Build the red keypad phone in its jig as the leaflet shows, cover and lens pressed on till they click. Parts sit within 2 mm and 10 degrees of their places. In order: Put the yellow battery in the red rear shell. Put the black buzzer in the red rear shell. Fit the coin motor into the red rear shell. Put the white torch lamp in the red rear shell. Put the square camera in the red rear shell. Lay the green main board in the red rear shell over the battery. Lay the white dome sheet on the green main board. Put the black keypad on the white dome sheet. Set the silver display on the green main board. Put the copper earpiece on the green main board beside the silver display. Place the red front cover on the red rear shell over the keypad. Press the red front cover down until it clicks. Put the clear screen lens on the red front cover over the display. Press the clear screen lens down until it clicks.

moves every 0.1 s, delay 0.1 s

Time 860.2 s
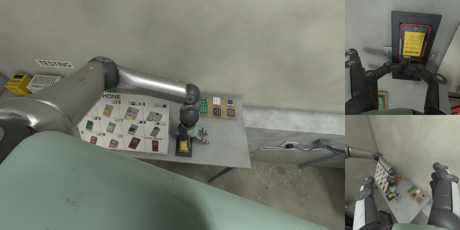C560 R595554291429516568569499573126t500425645i523574647m500574647r477574647e626588182 L517686323505600500401505509004t500514629i523404635m500492630r477407637e446589334 E519560

Lt500502500i500499499m500496500r500498499
Lt500503500i500496497m500494500r500494496
Lt500502500i500495496r500493495
Lt500501500r500494495
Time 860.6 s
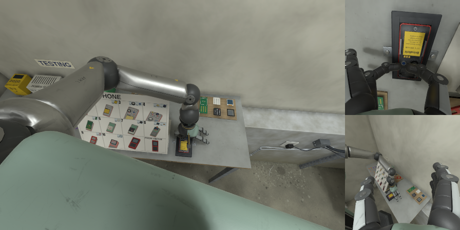C560 R595554291429516568569499573126t500425645i523574647m500574647r477574647e626588182 L517686323505600500401505509011t500516629i523401633m500488630r477404634e446589334 E519560

Li500497497r500496496
Lr500497497
hold
hold
L498497499
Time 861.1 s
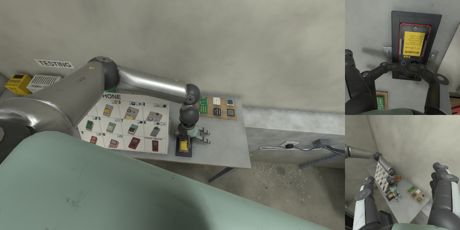C560 R595554291429516568569499573126t500425645i523574647m500574647r477574647e626588182 L517686323505600500401505509014t500517629i523398629m500486631r477399630e446589334 E519560

L498494500t500501500m500498500
L499491501
L500489505
L501488516501499500500t500501500
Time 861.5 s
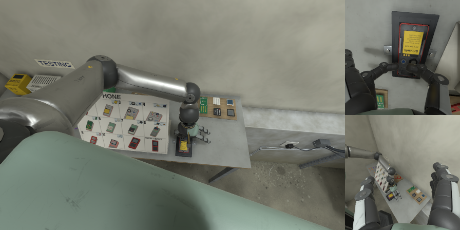C560 R595554291429516568569499573126t500425645i523574647m500574647r477574647e626588182 L517684323505600500401505509015t500517629i523398629m500485631r477398629e445588334 E519560

L501489529502499499500
L502493542502500499500e500485506
L501496551503500499500
L497498556504499498500
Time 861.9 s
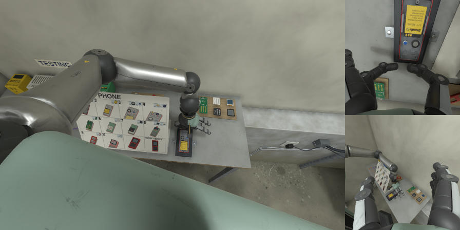C560 R595554291429516568569499572126t500425645i523574647m500574647r477574647e626588182 L518680335506600502400506508016t500518629i523398629m500484631r477398629e445583336 E519560

L492499556503499498500
L482499553504499498500
L473499550505499498500
L463499542504499498500
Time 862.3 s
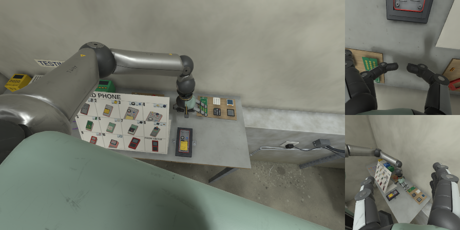C560 R595554290429516568569499572126t500425645i523574647m500574647r477574647e626588182 L514679360508599507401508507016t500518629i523398629m500484631r477398629e442580337 E519560

L456499537504499498500
L450499530504499498500e462492497
L447499523504499498500e460491495
L446499519504499498500
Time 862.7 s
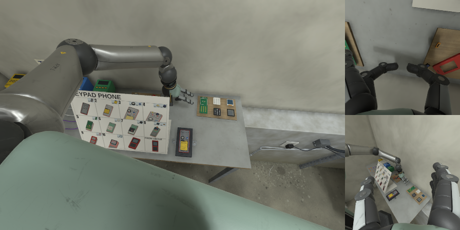C560 R595554290429516568569499573126t500425645i523574647m500574647r477574647e626589181 L496679376511599513401510506017t500518629i523398629m500484631r477398629e429577337 E519560

L444500517503499498500r500499500
L443501515503499499500
L443501515503499499500
L443504515503499498500
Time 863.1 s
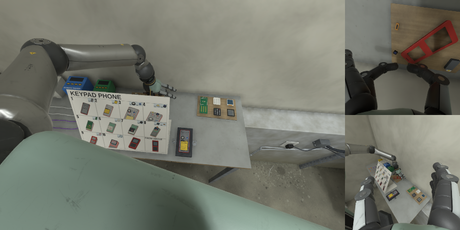C560 R595554290429516568569499573126t500425645i523574647m500574647r477574647e626589182 L473679385513598518401512505017t500518629i523398629m500484631r477397629e411574332 E519560

L445507514503499498500e473496486
L449509512503499499500e479497488
L458509510503500499500e485501490
L472508506e492502494
